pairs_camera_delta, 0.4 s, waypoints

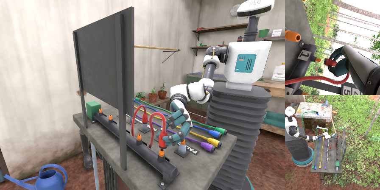R 64 126 384, -77 52 -36, 50 15 -86, 19, tips 15 31 123, 24 66 125, 5 64 124, -11 43 56, -22 41 51. Base. Camera 358, 2 -96 -29

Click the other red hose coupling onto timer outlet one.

position x=-1 y=+11 z=+5 rotation rx=+0.7 ry=-0.5 rz=+1.7 grip=-15 thumb thumb_x=+4 thumb_y=+30 thumb_z=-13 index index_x=-2 index_y=-17 index_z=-5 middle middle_x=+0 middle_y=-14 middle_z=-6 ring ring_x=+0 ring_y=+0 ring_z=+0 little little_x=+0 little_y=+0 little_z=+0 | base forward=+0 left=+0 turn_left=+0.0
